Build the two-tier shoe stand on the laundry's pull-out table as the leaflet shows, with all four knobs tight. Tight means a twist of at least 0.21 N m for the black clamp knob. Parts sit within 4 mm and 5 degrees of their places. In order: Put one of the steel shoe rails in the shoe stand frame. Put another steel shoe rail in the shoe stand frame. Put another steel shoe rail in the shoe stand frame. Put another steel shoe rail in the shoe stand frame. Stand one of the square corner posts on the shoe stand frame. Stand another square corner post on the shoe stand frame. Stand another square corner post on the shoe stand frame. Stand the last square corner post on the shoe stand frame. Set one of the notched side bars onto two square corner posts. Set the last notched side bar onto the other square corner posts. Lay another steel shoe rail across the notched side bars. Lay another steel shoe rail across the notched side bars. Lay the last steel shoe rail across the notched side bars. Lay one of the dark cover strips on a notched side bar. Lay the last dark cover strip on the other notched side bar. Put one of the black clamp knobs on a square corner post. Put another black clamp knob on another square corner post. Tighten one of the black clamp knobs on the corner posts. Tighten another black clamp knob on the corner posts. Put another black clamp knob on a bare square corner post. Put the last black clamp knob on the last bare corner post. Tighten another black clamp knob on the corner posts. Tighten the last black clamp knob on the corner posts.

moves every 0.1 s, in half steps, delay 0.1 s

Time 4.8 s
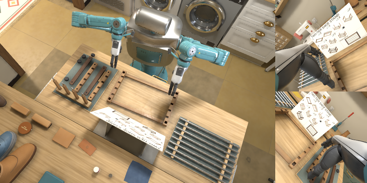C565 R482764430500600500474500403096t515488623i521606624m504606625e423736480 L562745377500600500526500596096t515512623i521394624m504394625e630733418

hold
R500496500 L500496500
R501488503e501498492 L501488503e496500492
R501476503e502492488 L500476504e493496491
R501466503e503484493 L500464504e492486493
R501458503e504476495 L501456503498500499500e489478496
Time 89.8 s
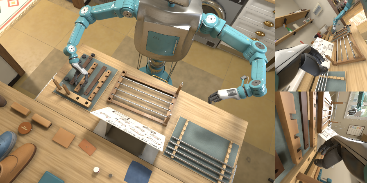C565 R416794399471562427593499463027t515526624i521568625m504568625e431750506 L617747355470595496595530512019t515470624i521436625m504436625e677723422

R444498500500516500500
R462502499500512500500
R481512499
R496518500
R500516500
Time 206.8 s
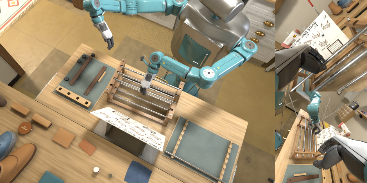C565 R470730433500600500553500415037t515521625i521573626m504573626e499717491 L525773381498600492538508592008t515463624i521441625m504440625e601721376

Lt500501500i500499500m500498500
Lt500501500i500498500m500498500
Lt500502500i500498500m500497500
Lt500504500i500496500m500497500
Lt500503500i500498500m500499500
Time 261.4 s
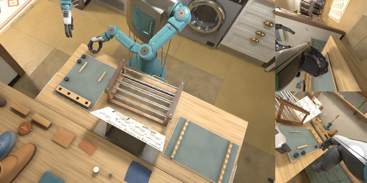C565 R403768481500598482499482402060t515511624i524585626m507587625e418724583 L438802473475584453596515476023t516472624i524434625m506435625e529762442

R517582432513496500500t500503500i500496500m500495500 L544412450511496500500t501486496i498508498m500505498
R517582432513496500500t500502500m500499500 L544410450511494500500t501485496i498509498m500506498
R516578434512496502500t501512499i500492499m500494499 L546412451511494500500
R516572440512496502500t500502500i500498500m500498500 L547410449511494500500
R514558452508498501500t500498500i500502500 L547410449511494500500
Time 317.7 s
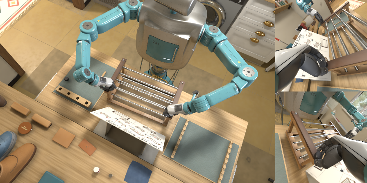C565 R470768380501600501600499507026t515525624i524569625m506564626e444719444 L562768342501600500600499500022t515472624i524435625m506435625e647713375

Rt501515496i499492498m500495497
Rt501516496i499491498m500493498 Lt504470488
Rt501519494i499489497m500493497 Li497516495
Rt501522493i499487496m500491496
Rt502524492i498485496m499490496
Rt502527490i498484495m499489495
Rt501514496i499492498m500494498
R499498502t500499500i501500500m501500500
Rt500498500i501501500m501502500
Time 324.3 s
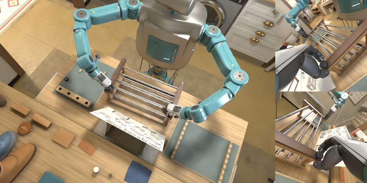C565 R469768381501600500580499440042t515518624i524576625m506575625e434717463 L562767341502600500591498459040t516481624i524426625m506426625e638716371

L497500503501444503500t500496500i500505500m500505500
Lt499496500i500505500m500505500
Lt499496500i500505500m500505500
Lt500496500i500505500m500505500
Lt500496500i500505500m500505500
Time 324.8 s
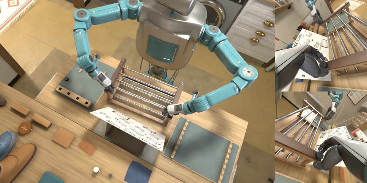C565 R469768381501600500580499440042t515518624i524576625m506575625e434717463 L562767342500600500600500501028t515476624i524433625m506432625e647713375

Lt500496500i500505500m500505500
Lt500499500i500501500m500501500
Lt501487497i499506498m500506498
Lt502475492i498511496m500511495
Lt503468488i497515495m499515493
Li497515494
Lt504469488i497517494m499516493
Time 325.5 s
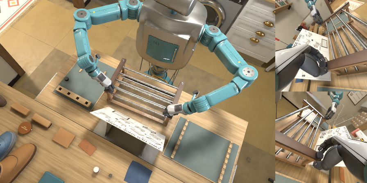C565 R469768381501600500580499440042t515518624i524576625m506575625e434717463 L562768342500600500600500500021t515472624i523437625m506436625e647713375

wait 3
L501500498500506500500
L500500500500516500500
L500500500498524499500e487498495
L500500500500528500500
L500500500500532500500
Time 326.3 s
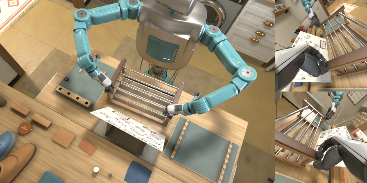C565 R469768381501600500580499440042t515518624i524576625m506575625e434717463 L562768342500600500600500490021t517472624i523437625m505437625e646714374

L500500500500532500500t499475492i499513496m500511496
L502500501500532500500t497475491i499514495
L501500503501534498500t497472490i498516495m501512495
L501500503499534497500t496470488i497517494m501514493
L501502503501534498500t494471488
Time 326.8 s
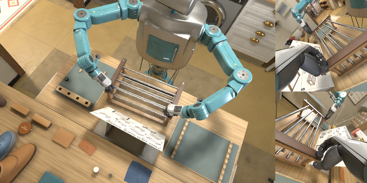C565 R469768381501600500580499440042t515518624i524576625m506575625e434717463 L562768342500600500593500463019t521471624i525437625m505438625e640716372

L503502503500534500500
L503500503500532500500t491471488m500513494
L502500501499528497500
L502500501499522497500t493478493i498511496m500510496
Lt496493498i499504499m500503499
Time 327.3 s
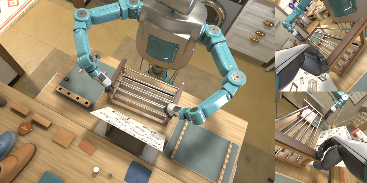C565 R469768381501600500580499440042t515518624i524576625m506575625e434717463 L562768342500600500578500438017t523470624i524438625m505438625e632717369

Lt499501500i500499500m500499500
Lt499502500i500499500m500498500
Lt498502500i500498500m501498500
L501500498500502500500t498502500i500497500m501498500
Lt497505500i500492500m500494500
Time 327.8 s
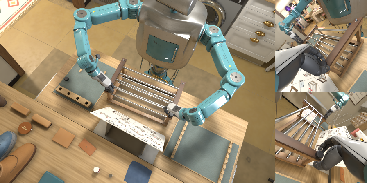C565 R469768381501600500580499440042t515518624i524576625m506575625e434717463 L562768342500600500576500435022t524473624i524437625m505436625e632717369

Lt494512500i500486500m500487500
Lt494509500i500490500m500489500
Lt495505500m501495500
Lt497499500i500501500
Lm500502500
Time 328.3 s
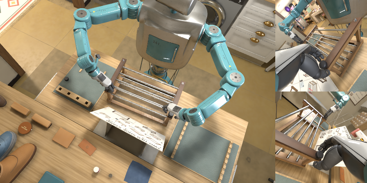C565 R469768381501600500580499440042t515518624i524576625m506575625e434717463 L562768342500600500576500435044t516483624i524424625m507423625e631717369

Lm500501500
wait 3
R500476500 L500476500e502484501
R500456500e500478500 L500454500e498472499
R499452502 L499450502
R500460500 L499462502
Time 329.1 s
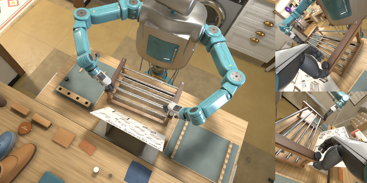C565 R469763381501600500580499440042t515518624i524576625m506575625e434715463 L562763342500600500576500435042t516481624i524425625m507425625e631715369

R500468500 L500470500
R500474500 L501474498
R500486500 L500484500
hold
hold
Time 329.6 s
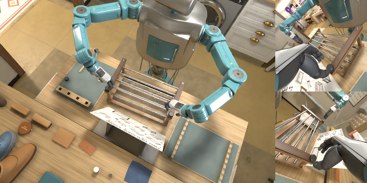C565 R469756382501600500580499440042t515518624i524576625m506575625e434712463 L562755342500600500576500435042t516481624i524425625m507425625e631711370

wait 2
L500500500 B500499499
B501494492
B502484480
B504472466
B505461453
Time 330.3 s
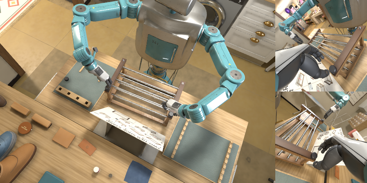C565 R464755385500600500578500437042t515519624i524576625m506575625e431712467 L557755343500600500574500433042t516481624i524425625m507425625e625711369

B506453442
B506447434
R499498502 B506443430
B506442429
B506444430
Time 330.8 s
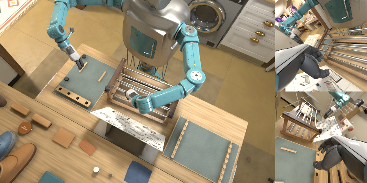C565 R415756424501600500560499420042t515519624i524576625m506575625e402712517 L494755360500600500555500416042t516481624i524425625m507425625e561711368

B505448435
B505454442
B504462452
B504471464
B503482478
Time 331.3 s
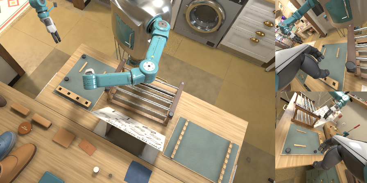C565 R382756468501600499541499409042t515519624i524576625m506575625e391712558 L444755388500600500535500406042t516481624i524425625m507425625e516711379

hold
hold
hold
hold
hold
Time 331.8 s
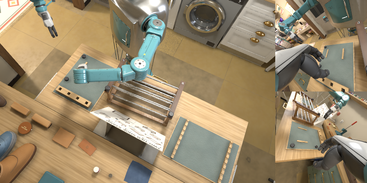C565 R380755472501600500538499408042t515519624i524576625m506575625e390712560 L440755391500600500533500405042t516481624i524425625m507425625e513711380

hold
hold
hold
hold
L494508515500492500500t500502500i500498500m500498500
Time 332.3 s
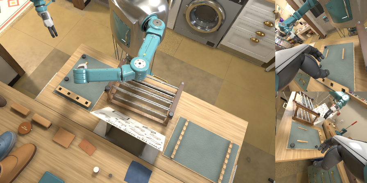C565 R379755472501600500538499408042t515519624i524576625m506575625e390712560 L440755391500600500533500405042t516481624i524425625m507425625e513711380

L491518531500482500500
L486530548500470500500
L480538563500462500500
L475544578500454500500e517500496
L474550586499448502500e507494498
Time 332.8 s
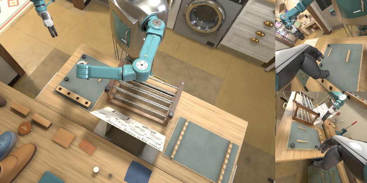C565 R379756472501600500538499408042t515519624i524576625m506575625e390712560 L436762402501600499554499416045t515483624i524423625m507423625e517713379

L472552590499446502500e495490502
L472552592501446503500e478480509
L473550588501448503500
L476546585501452503500
L477546583502452501500e440512522
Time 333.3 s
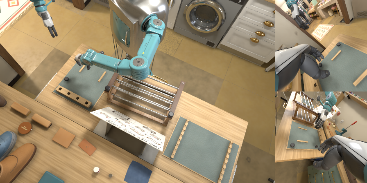C565 R379756472501600500538499408042t515519624i524576625m506575625e390712560 L430774423501600499584499446045t515483624i524423625m507423625e512709381

L475548584502450501500e433540526
L471552588499446502500
L468550591499446502500
L470550591501446503500
L471548588500448504500
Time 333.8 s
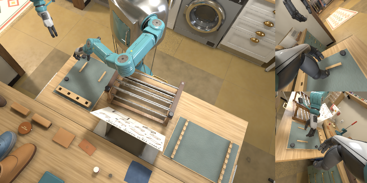C565 R379755472501600500538500408042t515519624i524576625m506575625e390712560 L423787446501600500599499488045t515483624i524423625m507423625e493717390

L476544576499454504500
L480536563497462501500e440540574
L487526546500472500500e457524558
L491518529500482500500
L496518516500490500500
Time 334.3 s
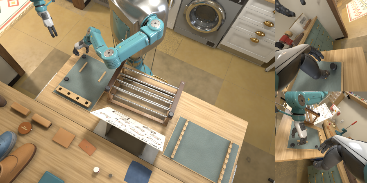C565 R379756473501600500538499408042t515519624i524576625m506575625e390712560 L417798465500600500596500527045t515483624i524423625m507423625e475731410

L498522506
L499520502
hold
L500502500500500500500
hold
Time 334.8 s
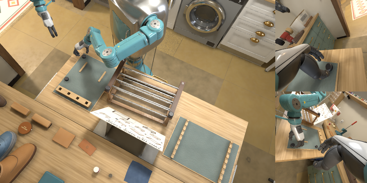C565 R379755472501600500538499408042t515519624i524576625m506575625e390712560 L417802466500600500595500530045t515483624i524423625m507423625e474734411

hold
L500520500
L500540500
L502544501
L500536500t500497500i500503500m500503500
L500520500t500492500i500508500m500508500
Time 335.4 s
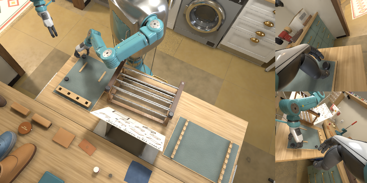C565 R379756472501600500538499408042t515519624i524576625m506575625e390712560 L417808466500600500595500530045t515483624i524423625m507423625e475738412

L500508500t500489500i500512500m500512500
Lt500493499i499503499m500503499
Lt500501500i499501500m500501500
Lt500501500i500501500m500501500
Lt501489498i499508499m499508499
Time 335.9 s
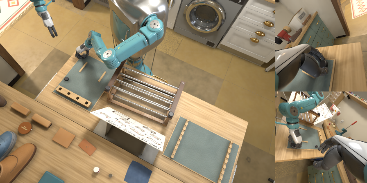C565 R379756472501600500538499408042t515519624i524576625m506575625e390712560 L417811466500600500595500530028t516474624i524431625m507431625e475740413

Lt502476493i498514497m499513496
Lt499500500i500501500m500501500
R502510488500502500500t500498500i500502500m500502500 L500492500t500490497i500506498m500504498
R509528465500506500500 L500480500t502478493i499511496m500510496e496482499
R516546442500510500500 L500472500t503473491i498513496m500512495
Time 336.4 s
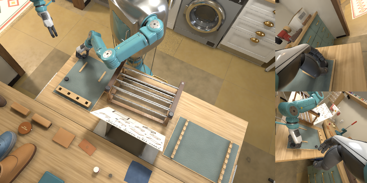C565 R379756472501600500538499407042t515518624i524576625m506575625e390712560 L417810467500600500595500530024t515473624i524434625m506434625e475739413

R520560424500514500500 L500472500t503473491i498514496m500513495
R523566417500516500500 L506474489
R524568415499516502500 L514472469499502502500t502476492i498513496m499511496
R524568415499516502500e504516427 L526466443499506504500t502479494i498511497m499509497
R522570412499516502500e509518420 L536458426500508506500t502483495i498509498m500508498
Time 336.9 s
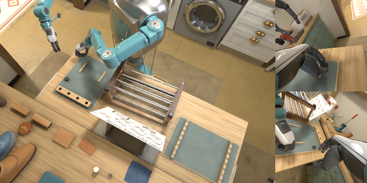C565 R385773451501600500525500403045t515517624i524577625m506577625e389718541 L419802462499600500596501529022t515472624i524435625m506435625e478733405

R522570412499516502500e515524416 L542452416499508508500t501486496i498507498m500506498e569456419
R524570413499516502500e522530414 L544450412499510508500t501489497i498506498m500505498e579452421
R524566415499516502500e528532414 L544450412500510506500t501492498i499505498m500504498e590452427
R521566416499516502500e534536415 L544450412500510506500t501493498e601458436
R519558428497514501500e536532426 L544448412498508506500t501490497i499507498m500505498e607460444
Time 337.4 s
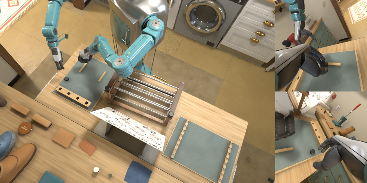C565 R390789430500600501513501401045t515517624i524577625m506577625e393724522 L429791442492600500597508522023t516472624i524434625m506435625e495723389

R514542445497510501500 L544450412498508506500t501484496i499509498m500507498e615462451
R508530469499506502500 L544450412499510508500t501480494i498511497m500509497e618464465
R503528486 L544450412499510508500t502478493m500510496e626466473
R500522496 L544448412500508506500t501480494e623468484
L544450412500508506500t501481494m500509497
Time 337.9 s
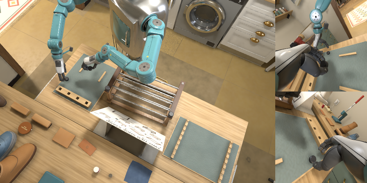C565 R393801418500600500505500400045t515517624i524577625m506577625e401731509 L441776417485599499598515513022t516472624i524435625m506435625e532712376

R497504501 L544448412498510506500t501482494i499510497m500508497
R500500500 L544448412498510506500t501483495i499509497m500507497
L544450412499508508500t501484496i499509498
L544450412499508508500t501485496
L545450410498510506500i498508498m500507498
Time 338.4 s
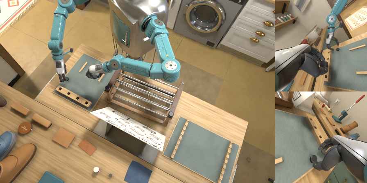C565 R393802418500600500505500400045t515517624i524577625m506577625e401732509 L451764396478598500597522505022t515472624i524435625m507435625e555711379

L544450412498510506500t501485496m500506498
L542452416498510506500t501486496i499507498
L538456422500510506500t501487497m499506498
L532464437500508506500t501488497m499505498
L523474455i499506498m500505498
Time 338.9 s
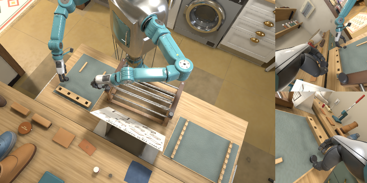C565 R393802418500600500505500400045t515517624i524577625m506577625e401732509 L463750372471596502596529497023t515473624i524435625m506435625e570715384

L512484475497502501500
L504494491
hold
Lt502486496i498507498m500506498
hold
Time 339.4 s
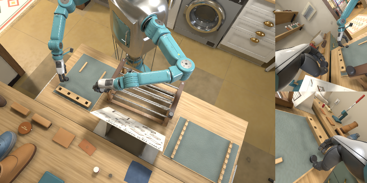C565 R393802418500600500505500400045t515517624i524577625m506577625e401732509 L465747367470595501595530495023t515473624i524435625m506435625e570715384

L500500500
Lt501485496i499508498
Lt501484496i499509498m500507498
hold
hold
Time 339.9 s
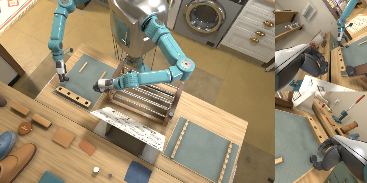C565 R393802418500600500505500400045t515517624i524577625m506577625e401732509 L465747367470595501595530495023t516472624i524434625m507435625e570715384

Lt501486496i499508498m499506498
Lt501488497i499507498
Lt501489497m500505498
R500504500 Lt501491497i499506498m500504498
R500522500499502497500 Lt500491498
R499538502 Lt501490498
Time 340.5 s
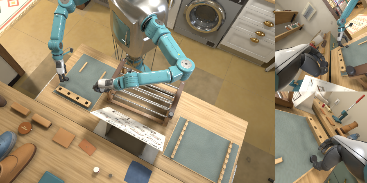C565 R393802418500600500505500400045t515517624i524577625m506577625e401732509 L465747367470595501595530495023t516473624i524435625m506435625e570715384

R499542502 Lt501484496i498508498m500506498
R498534499t500503500i500497500m500498500 Lt502482495i498509498m500507498
R500522500t500508500i500492500m500492500 Lt501482495i498510498m500508498
R500508500t500511500i500488500m500488500 Lt501483495
Rt501507499i499497499m500497499 Lt501485496i499509498m500507498
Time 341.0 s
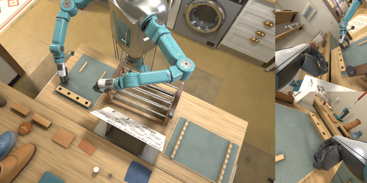C565 R393811418501600500504500400039t515520624i524574625m506574625e403738508 L465747367470596501595530495022t516472624i524435626m506435625e570715384

Rt500499500i499499500m500499500 Lt501487497i499508498m500505498
Rt500498500i500499500 Lt501489497i499506498m500504498
Rt501510498i499493499m500493499 Lt500491498m500503499
Rt502524493i499488497m500488496 Lt500493498i499505498
Rt500498500i500501500m500500501
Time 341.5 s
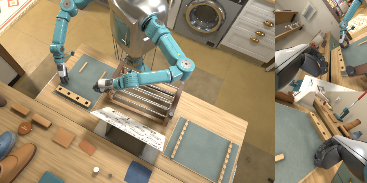C565 R393811418501600500504500400026t515526624i524567625m506567625e403738508 L465747367470596501595530495023t516473624i524434626m506435625e570715384

R500492500t500508498i500496499m500495498 L499502504503494499500
R500480500t502520494i498490497m499489496 L495502509503484497500t501488497i499506498m500505498
R500474500t503529490i498486496m499486494 L491504514501472496500t501484496i499508498m500506498
R500474500 L488506521502460494500t502483495m500507497e499492502
R498474506500496500500t502528490i498485496m500485494 L484506526503450493500t502483495i499509498e488484498
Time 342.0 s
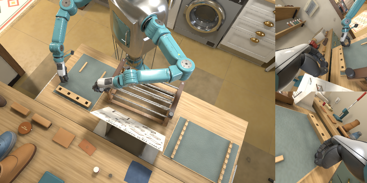C565 R393807418501600500504500400022t516529623i523565625m506566625e402736509 L464748368472596499596528506023t515473624i524435625m506435625e570715384

R498474516500488500500t502526490i498486496m500486494 L481506529505442493500e472476489
R498476529500478500500t502523492i498488496m500487495 L477506532505434493500t501485496e453468482
R493464540500468500500t501519493i499491497m500490496 L474506535505426493500i498508498m500506498e423452477
R494454555500458500500t501516495i499493498m500492497 L473506537505422493500t501486497e393438479
R491442569500446500500t501513496i499494498m500493498 L473508537505420491500t501487497
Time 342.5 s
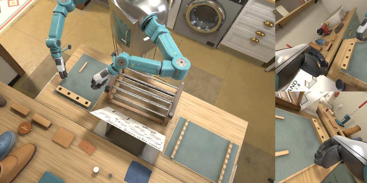C565 R392800423500600500519500402022t515529624i524565625m506566625e398733514 L460750376482598491581520555022t516472624i524435625m506435625e560707381

R489434579500438500500t500512497 L473510537505420491500t501488497i499507498m500505498
R490428584501436498500i499494499e479474544 L473510537508418495500t501489497i499506498
R491426586501434498500t501513496e484468537 L473510537511418498500t501490498m500504499
R491426586502432501500t501516495i499493498m500492497 L475510538513420500500t501491498
R490426588502432501500t501515496 L475512538511422500500e390474538
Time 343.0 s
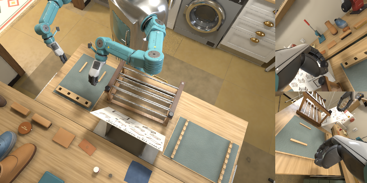C565 R390783444500600499566499425023t515528624i524565625m506566625e392727527 L453752385495599490524511596023t516473624i524435625m506435625e526695381

R490426588503434499500t501515496 L478512535511426498500t501490498e404460549
R489428586503434499500t501516496m500491497 L480506531509434499500e421462551
R491432580503438499500t501517495i498492498 L484506526508444501500e441474542
R493440570503444499500 L487506518506456500500e456488531
R493452557502456501500t502516495i499493498 L491504512504468500500e471498519
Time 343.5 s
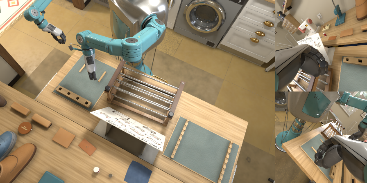C565 R387763468500600499598500479022t515528624i524565625m506566625e390718534 L448755395500600498459502591023t516473624i524435625m506435625e500687394

R494464545502466501500i499493498 L495504509504480501500
R497474531503476499500t501515496m500492497 L496502505502490501500t500491498i499505499m500503499
R500484517503486499500
R500492506502494501500t501514496
R499498502
